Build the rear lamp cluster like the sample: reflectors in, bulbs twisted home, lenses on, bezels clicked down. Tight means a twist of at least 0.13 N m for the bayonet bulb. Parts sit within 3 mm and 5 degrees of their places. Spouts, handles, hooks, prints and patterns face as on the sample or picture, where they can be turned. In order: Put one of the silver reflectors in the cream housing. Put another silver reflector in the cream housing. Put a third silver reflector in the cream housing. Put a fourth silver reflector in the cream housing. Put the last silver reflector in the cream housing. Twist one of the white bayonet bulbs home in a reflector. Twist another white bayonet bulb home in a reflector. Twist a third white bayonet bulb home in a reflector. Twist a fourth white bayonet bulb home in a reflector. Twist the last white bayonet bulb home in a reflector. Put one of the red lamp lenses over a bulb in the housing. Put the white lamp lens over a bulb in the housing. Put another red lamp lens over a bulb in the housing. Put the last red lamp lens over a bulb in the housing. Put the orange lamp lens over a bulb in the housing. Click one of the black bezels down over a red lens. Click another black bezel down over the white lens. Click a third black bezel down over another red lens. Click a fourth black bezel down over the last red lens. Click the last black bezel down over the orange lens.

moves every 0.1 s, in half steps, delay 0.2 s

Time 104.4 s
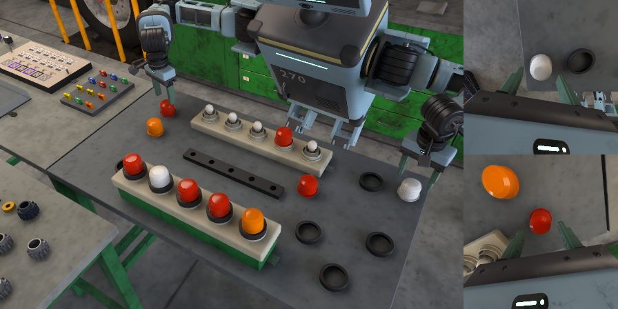C543 R434688520500600501430500572066e433641596 L611688415501600500429501571066e682647442

L500546502
L500534502
L500520500500500502500
hold
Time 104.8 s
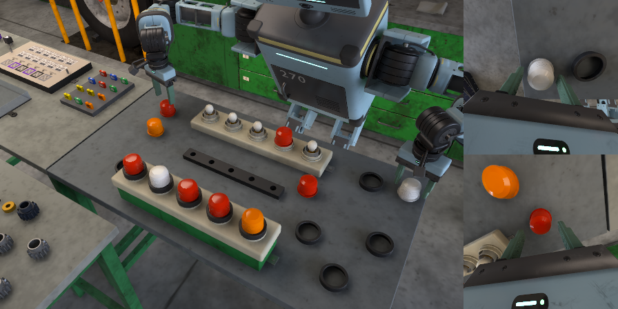C543 R434688520500600501430500572066e433641596 L611698416502600500429501571066e682648443

hold
hold
L500500500500500500478
hold
hold
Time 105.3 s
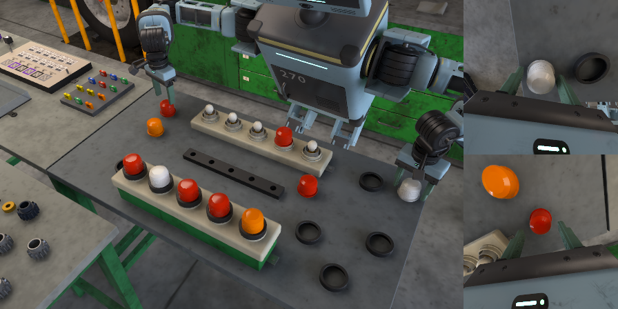C543 R434688520500600501430500572066e433641596 L611699416501600500429500571066e683648444

hold
hold
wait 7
Le500490498
hold
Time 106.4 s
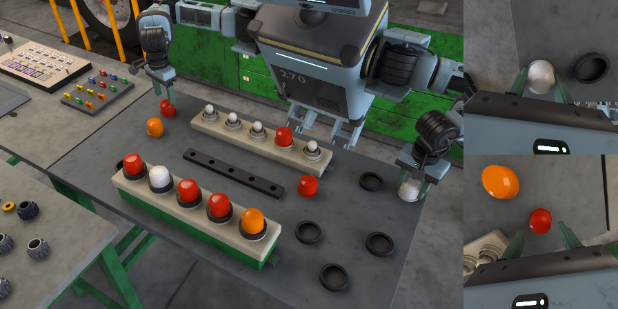C543 R434688520500600501430500572066e433641596 L611699416501600500429500571048e683648444

Le502484498
hold
L498494500
L496478501
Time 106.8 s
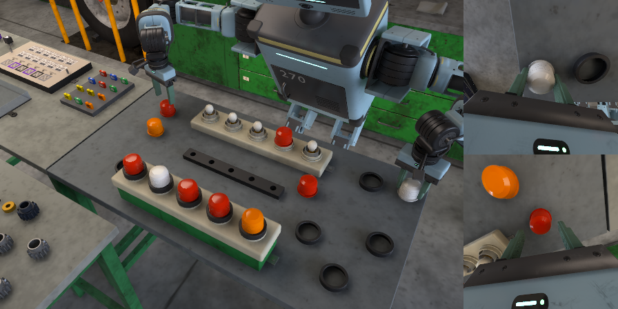C543 R434688520500600501430500572066e433641596 L611699416501600500429500571048e683645443

L483460508
L456448520
L433444528
L418450534
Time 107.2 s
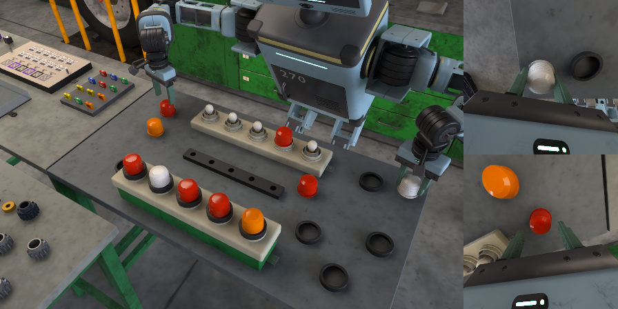C543 R434688520500600501430500572066e433641596 L608692417501600500429500570048e680644439

L411460539
L409468541500500500500
L407472541
L407476543
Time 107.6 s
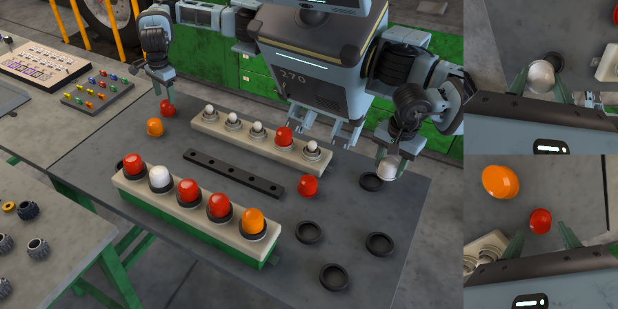C543 R434688520500600501430500572066e433641596 L590682424501600500429501571048e663637420

L405478544
L407480545
L408482547e376462467
L408484547
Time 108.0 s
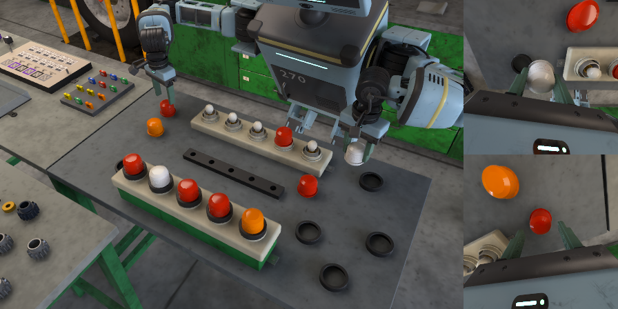C543 R434688520500600501430500572066e433641596 L569677434501600500429501571048e637630406

L406484550
L408486553
L409488555
L411488555
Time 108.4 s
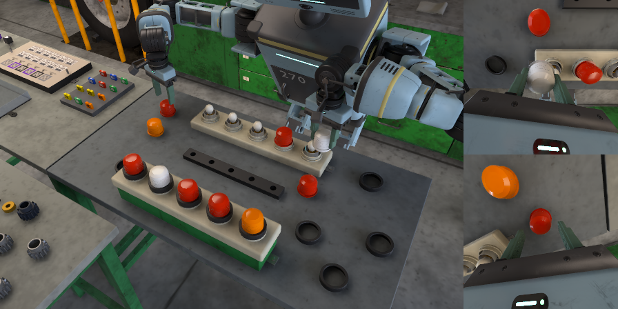C543 R434688520500600501430500572066e433641596 L548673445501600500429501571048e609623403

L411490557e391476527
L412492561e396476535
L414492563500498502500
L416494564
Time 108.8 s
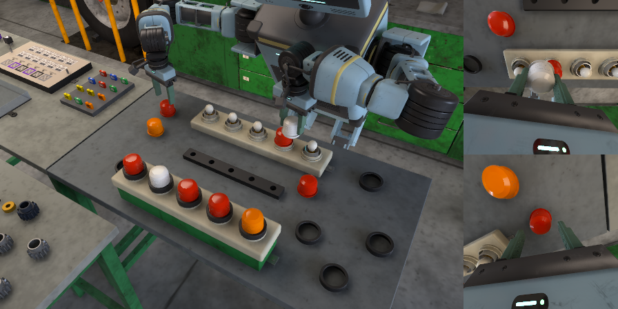C543 R434688520500600501430500572066e433641596 L528671457501600500429501571048e584618409

L416494566
L418496566
L419500568e418494564
L419502570e421494572
